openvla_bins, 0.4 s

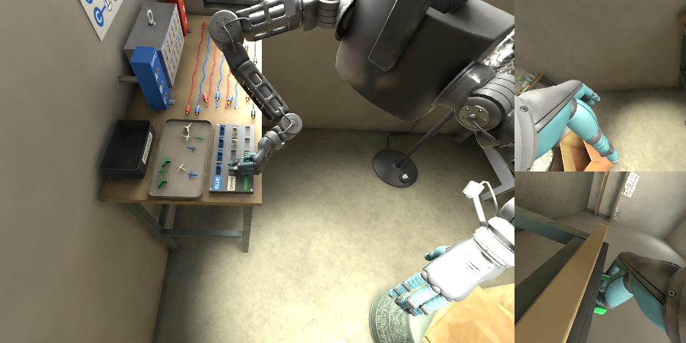R -78 -13 777, -97 18 13, 8 83 -56, 0, tips 15 37 124, 17 52 126, 7 44 68, -10 42 60. L 312 207 493, -5 50 87, 78 -52 35, 96, tips 15 12 123, 21 -106 124, 4 -106 125, -13 -107 122. Camera 700, 5 -50 -87

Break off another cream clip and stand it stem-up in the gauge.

128 128 128 128 128 128 23 128 122 128 127 137 128 128 128 131 128 127 131 128 128 128 128 128 128 255 128 128 128 128 128 128 128 128 128 128 128 128
